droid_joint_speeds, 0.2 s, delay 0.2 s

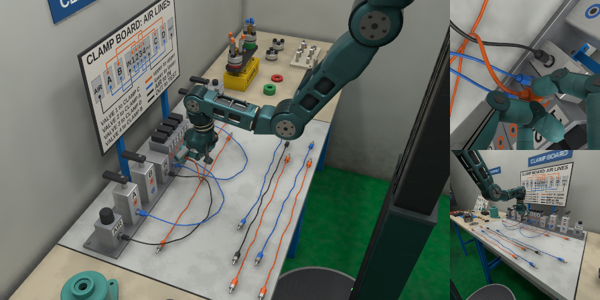R joints -5 21 78 -1 -111 -7, 546 49 91, 47 11 -88, 86 17 48, 23, tips 0 29 104, 14 8 136, -13 7 136. Torso joints 840. Base. Camera 29 923 973, 31 -71 -64, -92 -40 0

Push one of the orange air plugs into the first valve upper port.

[-0.01, 0.10, -0.26, 0.01, 0.06, 0.23, 0.94, 0.000, 0.000, 0.000, 0.000, 0.000, 0.000, 0.000, 0.000, 0.000, 0.000, 0.000, 0.000, 0.00]
